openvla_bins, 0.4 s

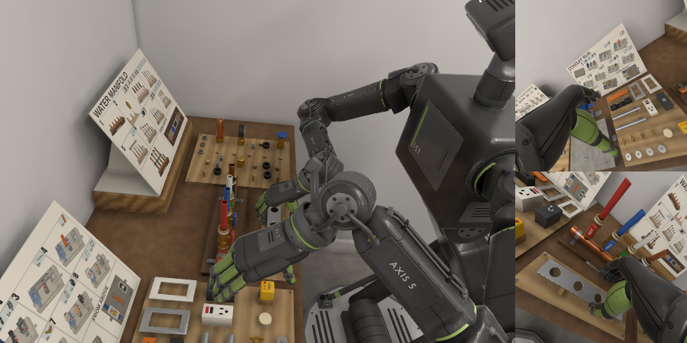R 51 137 1045, -8 76 64, -100 -9 -2, 55, tips 15 12 124, 21 82 125, 4 82 125, -12 83 122, -28 84 109. L -4 176 608, -7 77 64, 99 1 11, 96, tips 15 12 123, 21 -106 124, 4 -106 125, -13 -107 122, -28 -104 102. Base. Camera 1635, 8 -77 -64

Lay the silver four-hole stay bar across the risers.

127 138 136 128 128 128 148 128 128 128 128 128 128 128 128 128 128 128 128 128 128 128 128 128 128 128 128 128 255 128 128 128 128 128 128 128 128 128 128 128 128 128 128 128 128 128 128
